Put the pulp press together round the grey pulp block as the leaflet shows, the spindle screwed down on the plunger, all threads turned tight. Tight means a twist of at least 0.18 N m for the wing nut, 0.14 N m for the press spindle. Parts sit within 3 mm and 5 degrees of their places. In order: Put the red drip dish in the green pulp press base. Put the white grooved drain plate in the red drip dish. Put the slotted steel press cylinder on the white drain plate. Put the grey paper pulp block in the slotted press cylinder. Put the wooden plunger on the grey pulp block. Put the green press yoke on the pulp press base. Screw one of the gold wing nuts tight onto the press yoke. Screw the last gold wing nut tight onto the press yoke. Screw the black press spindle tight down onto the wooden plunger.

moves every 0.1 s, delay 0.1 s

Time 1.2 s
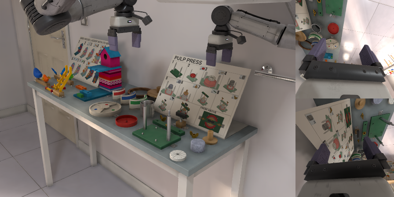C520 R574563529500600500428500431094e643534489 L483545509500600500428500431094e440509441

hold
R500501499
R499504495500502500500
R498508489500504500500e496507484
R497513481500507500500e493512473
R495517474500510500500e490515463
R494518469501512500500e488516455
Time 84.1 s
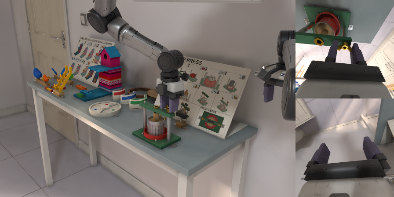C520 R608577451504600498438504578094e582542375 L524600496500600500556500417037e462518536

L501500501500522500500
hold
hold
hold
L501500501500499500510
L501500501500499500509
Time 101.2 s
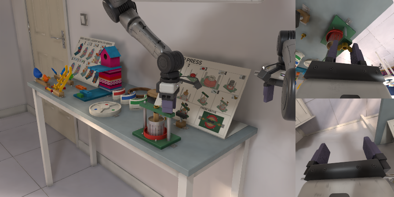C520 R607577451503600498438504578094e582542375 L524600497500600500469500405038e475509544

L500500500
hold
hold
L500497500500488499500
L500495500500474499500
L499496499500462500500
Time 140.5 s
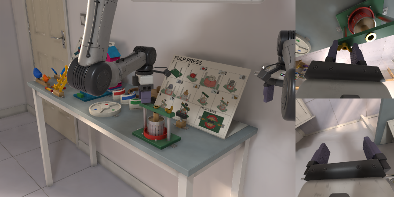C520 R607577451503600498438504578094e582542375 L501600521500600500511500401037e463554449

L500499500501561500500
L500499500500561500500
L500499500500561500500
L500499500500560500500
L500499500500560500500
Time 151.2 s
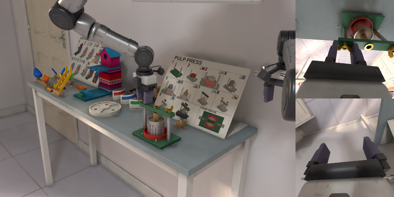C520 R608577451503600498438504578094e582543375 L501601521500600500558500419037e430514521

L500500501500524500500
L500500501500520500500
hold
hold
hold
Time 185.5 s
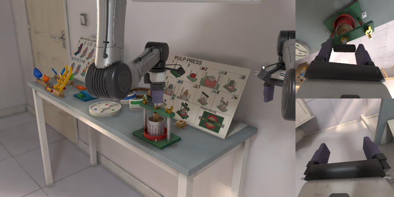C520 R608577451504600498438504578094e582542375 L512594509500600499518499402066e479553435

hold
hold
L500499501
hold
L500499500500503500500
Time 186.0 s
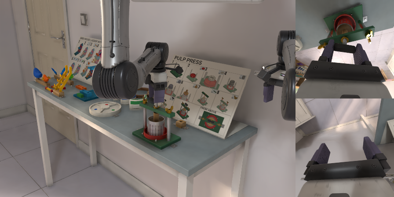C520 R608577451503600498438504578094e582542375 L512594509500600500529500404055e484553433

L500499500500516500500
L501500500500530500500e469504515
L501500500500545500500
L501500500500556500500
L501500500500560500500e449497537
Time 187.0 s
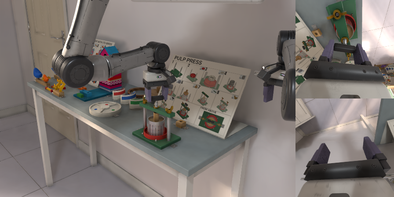C520 R608577451503600498438504578094e582542375 L512594510500600500403500477055e448551459

L500500498500560500500
L499500498500560500500
L499500498500561500500
L499500499500560500500
L499500499500560500500
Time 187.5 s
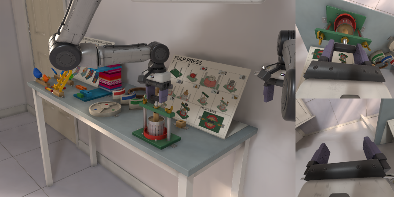C520 R608577451503600498438504579094e582543375 L513595509500600500436500577055e436542482

L498500499500560500500
L498500499500560500500
L498500499500560500500
L498500500500560500500
L498500500500560500500
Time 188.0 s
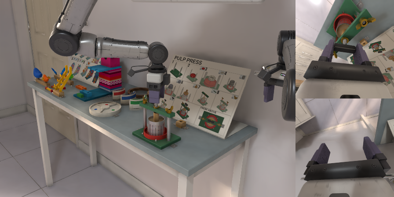C520 R608577451504600498438504578094e582543375 L513595509500600500540500591055e433534499

L498500500500560500500
L498500500500560500500
L499500501500560500500
L499500501500561500500
L499500501500560500500
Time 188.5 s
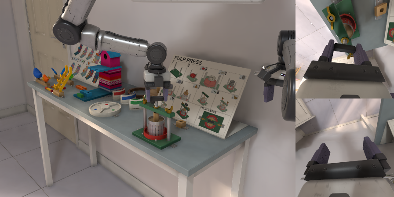C520 R608577451504600498438504578094e582543375 L513595509500600500600500504055e434526512

L499500501500560500500
L500500501500560500500
L500500501500558500500
L500500501500549500500
L500500500500537500500
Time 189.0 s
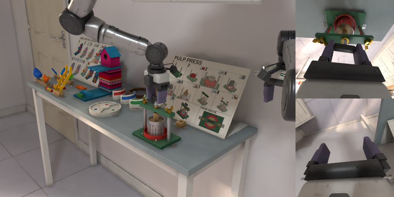C520 R608577451504600498438504578094e582543375 L512595509500600500551500414055e438519523

L500499500500520500500
hold
hold
L499500500500500500500
hold
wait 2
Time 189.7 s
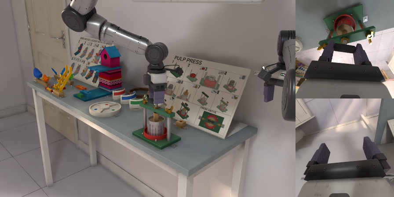C520 R608577451504600498438504578094e582543375 L512595509500600500528500404055e439516526

hold
L499500500500500500511
hold
hold
L499500500500499500500
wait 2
L502500500500493500500
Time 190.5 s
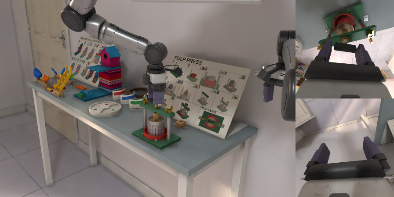C520 R608577451503600498438504578094e582543375 L512595509500600500528500404066e439516526

L502499500500480500500
L502499500500465500500
L501500500501451500500
L500500500501443500500
L500500500500440500500
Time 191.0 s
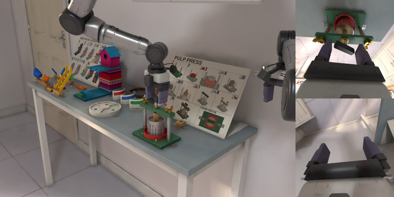C520 R608577451503600498438504578094e582543375 L512595509500600500569500427066e437520522

L500500500500440500500
L500501500500440500500
L500500500500440500500
L500500500501440500500
L500500500501439500500
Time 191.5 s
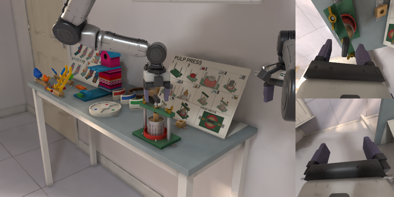C520 R608577451503600498438504578094e582543375 L512595509500600499596500529066e434527511

L500500499500439500500
L500500500500440500500
L500500500500440500500
L500500500500440500500
L500500500500440500500
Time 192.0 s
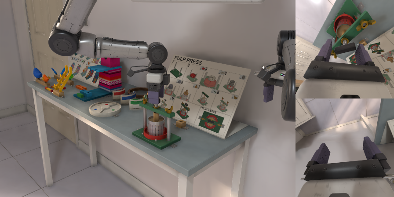C520 R608577451503600498438504578094e582543375 L512595509500600500516500599066e433534497

L501501500500440500500
L501501500500440500500
L500500500500440501500
L500500500500440501500
L500500499501440500500
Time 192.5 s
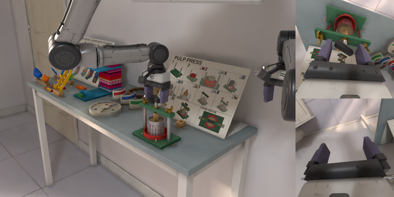C520 R608577451503600498438504578094e582543375 L512595509500600499419501558066e436543480

L500500499501440500500
L500500500500440500500
L501500500500440500500
L501500500500440500500
L501500500500440501500
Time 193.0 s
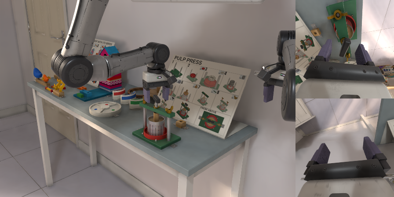C520 R608577451503600498438504578094e582543375 L512595509501600500412500453066e449551457

L501500501500440501500
L501500501501440500500e549503463
L500500500501445500500
L501499500501456501500
L502499501500470501478
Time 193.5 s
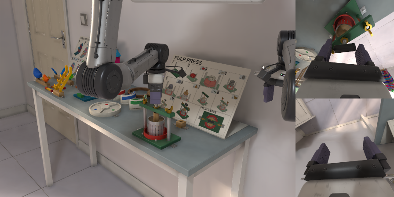C520 R607577451503600498438504578094e582543375 L512595509501600500510500400066e479553434

L501499501501486500500
L500500501501496500500
hold
hold
hold
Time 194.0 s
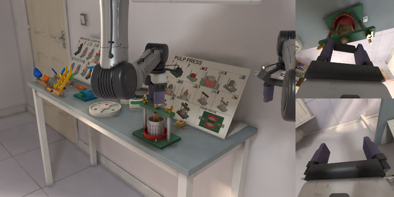C520 R608577451503600498438504578094e582543375 L512595509500600500529500404057e483553433

hold
hold
L501500500500506500500
L501500500500519500500e479502510
L501500500500534500500
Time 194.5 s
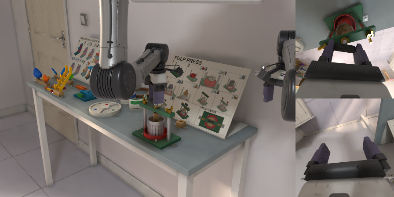C520 R607577451503600498438504578094e582543375 L512595509500600500523500403055e482553433

L501500500500547500500
L501500500500554500500e452500532
L501500499500557500500
L501500499500557500500
L501500499500557500500e460491541
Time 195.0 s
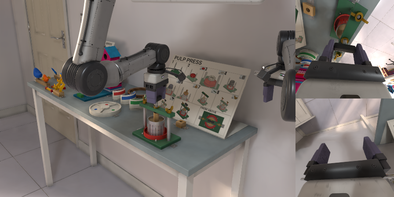C520 R607577451503600498438504578094e582543375 L512595510500600500437500423055e460553447

L501500498500557500500
L501500498500557500500
L500500498500557500500
L500500498500557500500
L499500498500557500500
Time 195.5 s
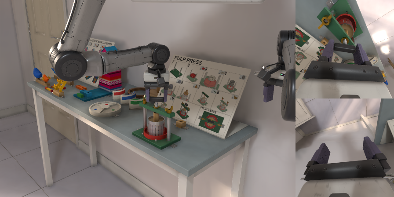C520 R608577451503600498438504579094e582543375 L513596510500600500401500516055e442548468

L499500498500557500500
L499500498500557501500
L498500498500557501500
L498500498500557500500
L498500499500556501500
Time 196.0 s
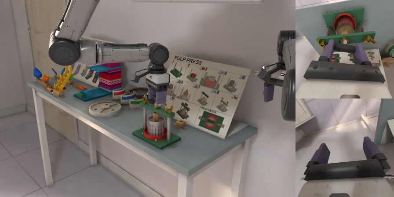C520 R608577451504600498438504578094e582543375 L513596509500600500465500594055e434540488

L497500499500557501500
L497500500500558501500
L497500500500557501500
L497500500500557501500
L498500501501557500500
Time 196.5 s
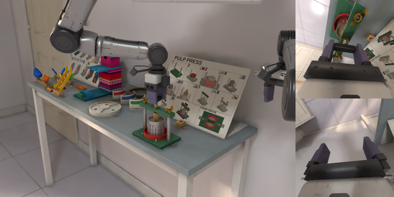C520 R608577451504600498438504578094e582543375 L513596509500600500564500577055e433532503

L498500501501558500500
L498500501501557500500
L499500502501557500500
L499500502501553500500
L499500502501543500500
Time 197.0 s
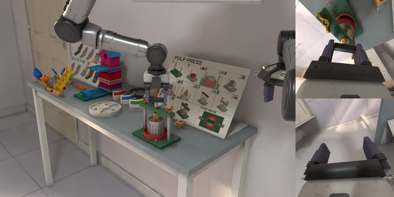C520 R608577451504600498438504578094e582543375 L513596509500600500598500483055e435525515

L500500502500529500500
L500500501500514500500
hold
hold
hold
L500500501501507500500
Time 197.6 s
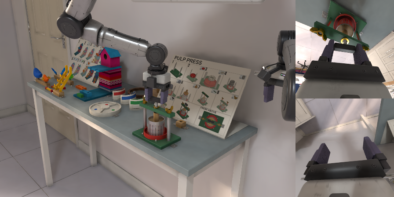C520 R608577451503600498438504578094e582543375 L512596509500600500586500449055e436522519

L500500501501515500500
L500500501500518500500
L500500501500519500500
L500500501500519500500
L501500501500519500500
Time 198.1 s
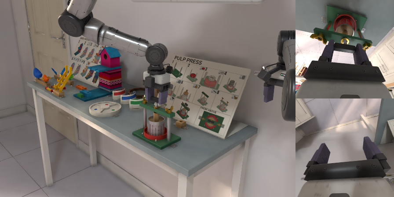C520 R608577451503600498438504578094e582543375 L512596509500600500571500429055e437520522

L501500501500519500500
L501500501500519499500
L501500501500519499500
L501500501500518500500
L501500500500514500500
